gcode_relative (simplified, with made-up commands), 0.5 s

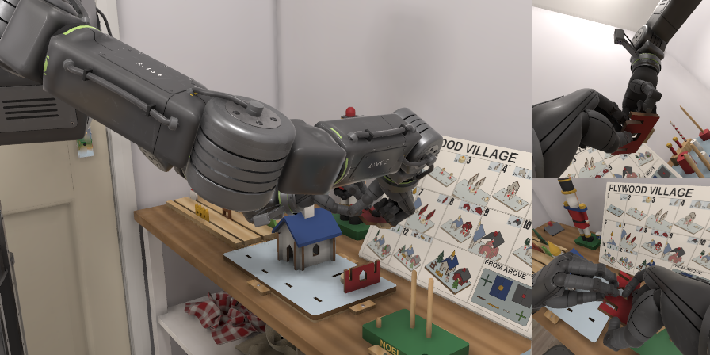R 532 -113 959, -50 43 -75, 83 48 -28, 21, tips 14 16 91, 14 63 92, 5 38 52, -9 36 47, -19 36 43. L 539 -87 965, 71 -54 -45, -41 20 -89, 1, tips 12 -32 104, 19 -46 105, 5 -46 105, -8 -34 48, -18 -34 44. Base. Camera 203 -954 1280, 19 94 -27, 98 -21 -4

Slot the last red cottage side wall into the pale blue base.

T1 G91 G1 X2.6 Y-2.2 Z4.2 A0.0 B0.0 C0.0 S25.4
T1 M100 (thumb) -1.1 -1.0 0.1
T1 M100 (index) -0.7 0.4 -1.0
T1 M100 (middle) 0.0 -0.4 8.1
T1 M100 (ring) 0.2 -1.6 6.2
T1 M100 (little) 0.0 -1.5 6.0
T2 G91 G1 X0.0 Y0.0 Z0.0 A0.0 B0.0 C0.0 S0.0
T2 M100 (ring) -1.0 -0.9 -0.7
T2 M100 (little) -0.3 -1.0 -1.0
